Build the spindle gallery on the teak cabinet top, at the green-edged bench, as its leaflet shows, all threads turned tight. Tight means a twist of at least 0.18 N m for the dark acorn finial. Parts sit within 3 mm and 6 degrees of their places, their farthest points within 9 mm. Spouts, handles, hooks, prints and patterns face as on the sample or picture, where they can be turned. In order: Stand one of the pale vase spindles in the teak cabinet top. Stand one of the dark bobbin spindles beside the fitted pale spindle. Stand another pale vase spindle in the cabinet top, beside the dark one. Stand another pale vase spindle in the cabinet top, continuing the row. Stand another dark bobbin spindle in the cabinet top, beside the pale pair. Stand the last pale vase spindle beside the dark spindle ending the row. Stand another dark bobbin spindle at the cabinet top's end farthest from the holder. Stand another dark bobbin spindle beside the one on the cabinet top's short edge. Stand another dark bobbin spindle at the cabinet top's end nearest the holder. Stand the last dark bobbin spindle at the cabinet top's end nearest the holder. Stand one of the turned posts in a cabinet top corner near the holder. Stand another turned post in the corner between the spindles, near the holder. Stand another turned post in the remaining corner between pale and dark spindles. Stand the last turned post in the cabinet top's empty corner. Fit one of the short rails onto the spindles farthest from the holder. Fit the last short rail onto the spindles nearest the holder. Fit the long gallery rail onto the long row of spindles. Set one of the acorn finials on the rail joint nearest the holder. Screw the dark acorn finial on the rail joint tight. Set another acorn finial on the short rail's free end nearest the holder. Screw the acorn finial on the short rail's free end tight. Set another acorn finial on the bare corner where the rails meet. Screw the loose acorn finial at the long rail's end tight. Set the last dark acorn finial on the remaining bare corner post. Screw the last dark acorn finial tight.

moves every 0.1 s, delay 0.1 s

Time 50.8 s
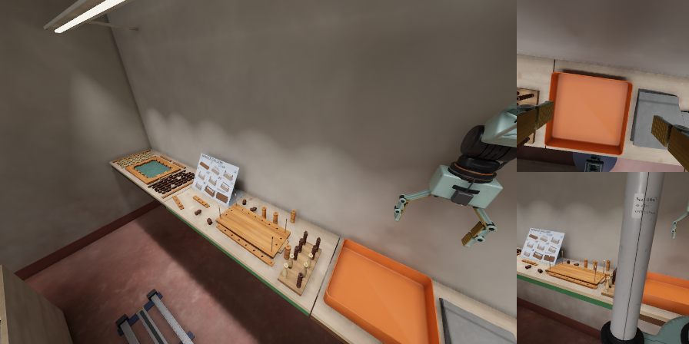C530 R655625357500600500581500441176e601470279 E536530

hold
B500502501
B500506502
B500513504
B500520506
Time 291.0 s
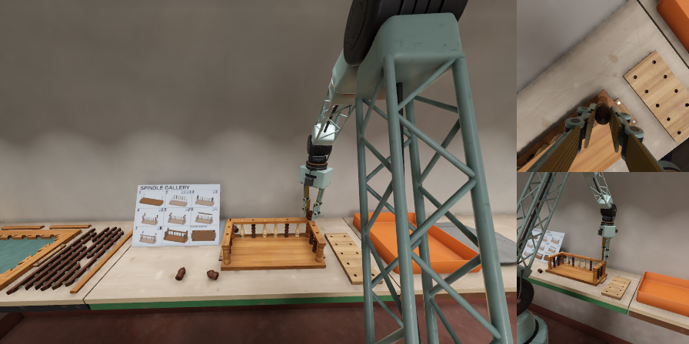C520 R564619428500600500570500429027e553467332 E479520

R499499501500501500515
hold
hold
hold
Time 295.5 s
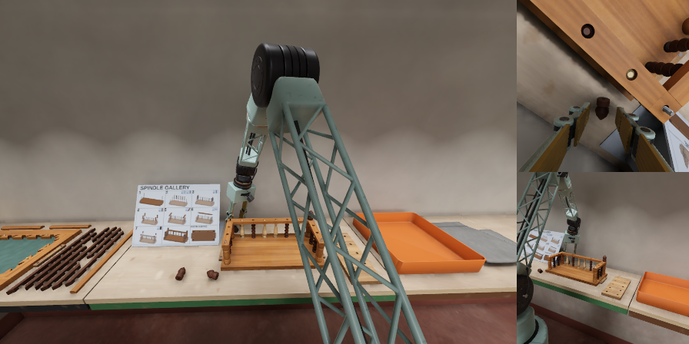C520 R469645444480598507420488441052e513484354 E479520

R500512500500500500460
R500507501500500500460
R500503500500500500460
hold
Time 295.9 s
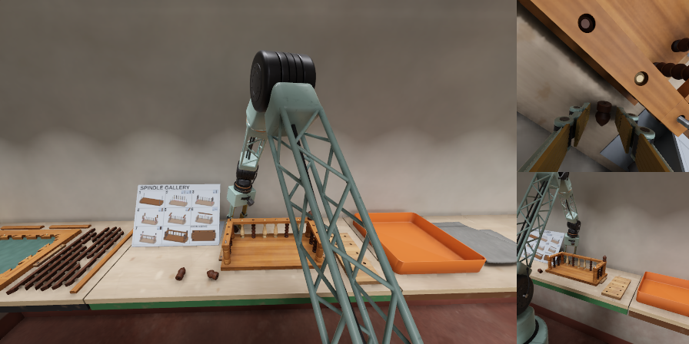C520 R469649444480598506420488441047e513486356 E479520

R500500500500500500460
hold
hold
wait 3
R500492500501499501500
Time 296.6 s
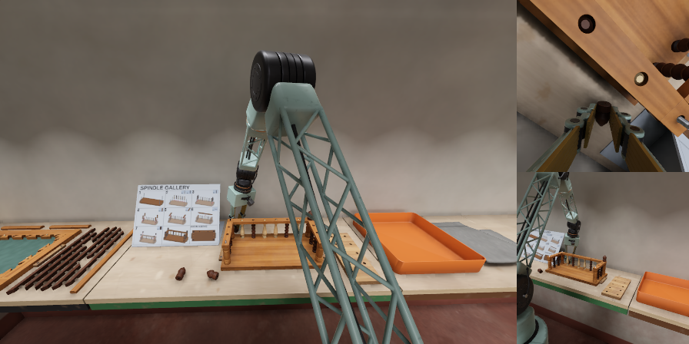C520 R469649444480598506420487441028e513486356 E479520

R501482500503498502500
R503468498507495504500
R505459497510493507500
R510455494512491509500
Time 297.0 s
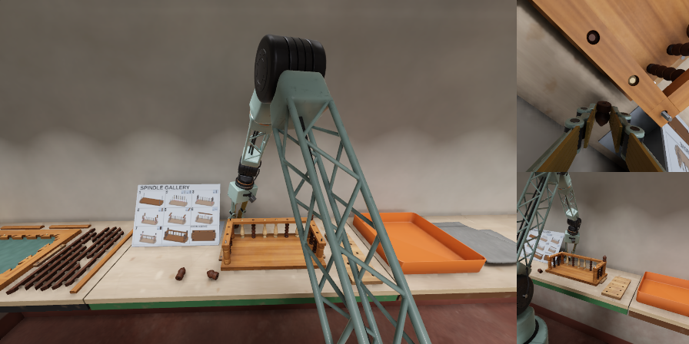C520 R470640444476596512424489436028e515481351 E479520

R516456492512491510500
R521463490510491510500
R524469488509492510500
R526475487508492510500
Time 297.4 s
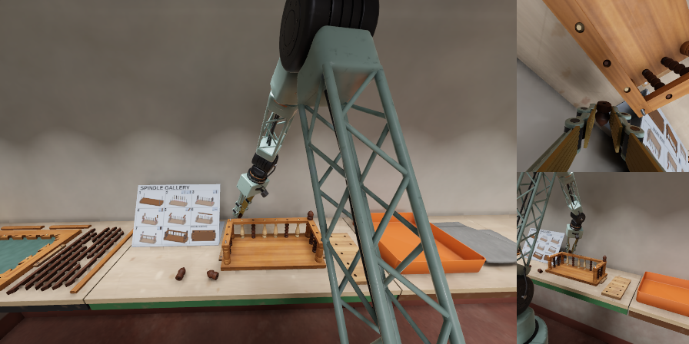C520 R477623440461589525434491425028e527469335 E479520

R529479485508492510500
R530483485508492509500
R533487483508491510500
R537490480508491511500
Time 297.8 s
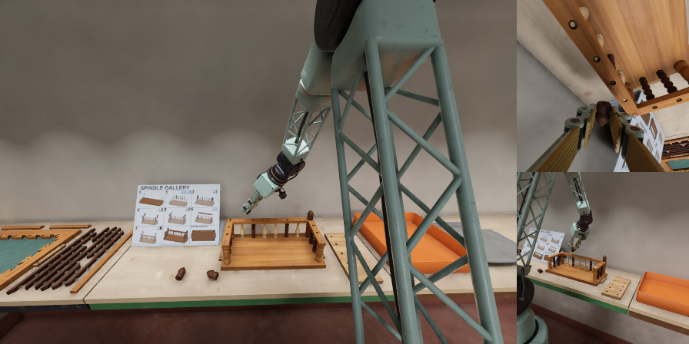C520 R489614434446578531444493418028e539463326 E479520

R540492479508491513500
R541494479507490513500
R541498479506490513500
R540501478506490514500
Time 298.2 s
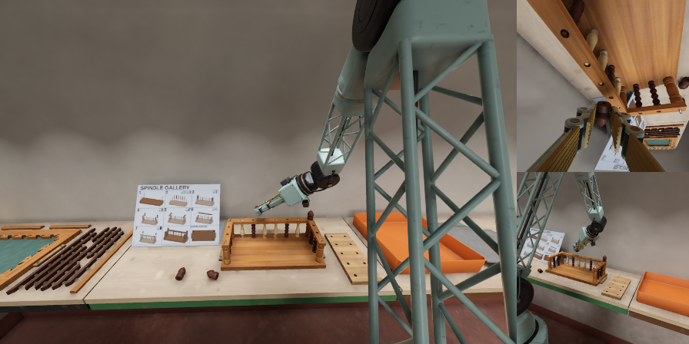C520 R506610425430563532455496411028e553463325 E479520

R541503477506490514500
R543505477506489515500
R544505475505488516500
R545506475504488517500
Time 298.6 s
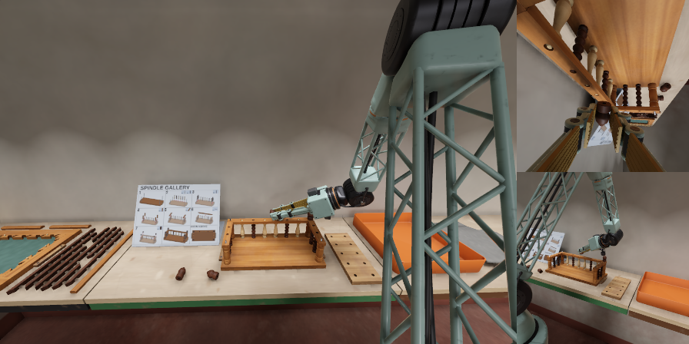C520 R522611416417547529466498406028e572470334 E479520

R545506475503488517500
R546506475503488518500
R546506474503488518500
R546506474502488518500
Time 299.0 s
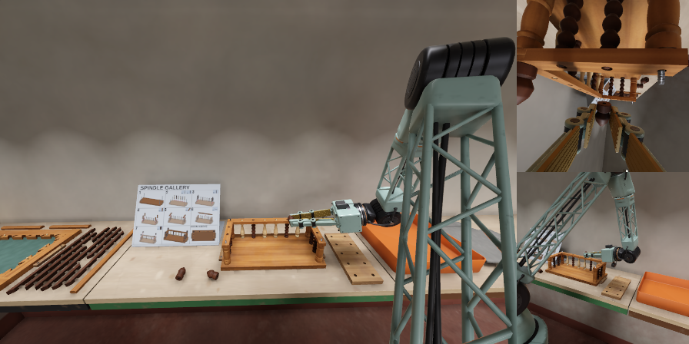C520 R543613405404522518482498402028e596485346 E479520

R544505475501488518500
R543505476500489518500
R540505477500490516500
R530505482499491513500
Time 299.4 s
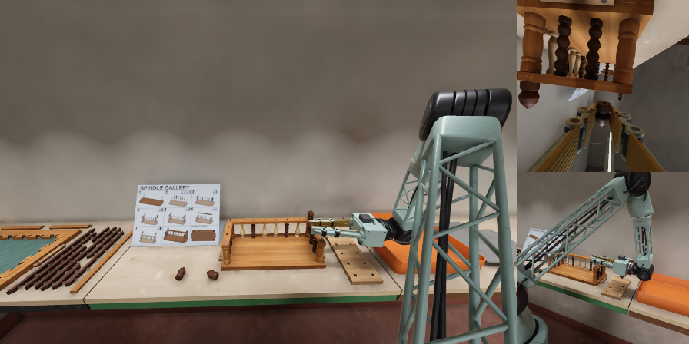C520 R562614395400498505495498400028e618504355 E479520

R520504487499493509500
hold
R502501497
hold
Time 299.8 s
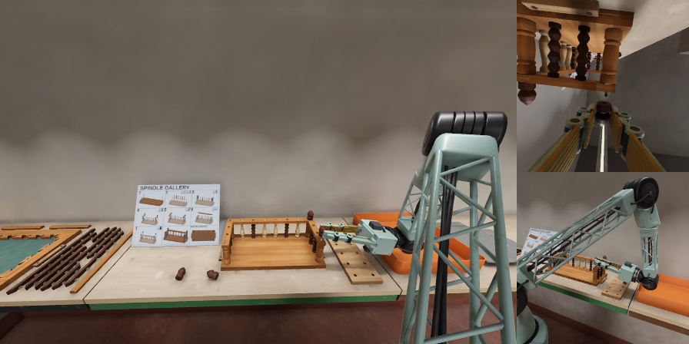C520 R569615391401487498502497400028e627515359 E479520

hold
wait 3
R500501499
hold
hold
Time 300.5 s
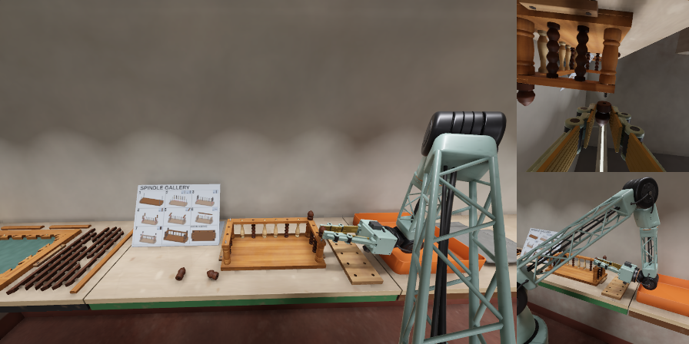C520 R569615390401488498503497400028e627515360 E479520

hold
R500504500
R500509500
R500510500
